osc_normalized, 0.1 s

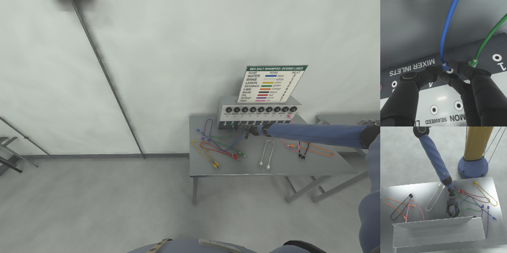R 979 -503 939, 78 -5 -63, 26 93 25, 0, tips 0 -12 176, 15 19 179, -15 0 174. Base. Camera 141 -11 1748, 73 -1 -68, -1 -100 -1

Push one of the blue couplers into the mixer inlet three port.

[0.000, 0.000, 0.000, 0.000, 0.000, 0.000, 1.00, 0.000, 0.000, 0.000, 0.000, 0.000, 0.000, 0.000, 0.000, 0.000, 0.000, 0.000, 0.000]
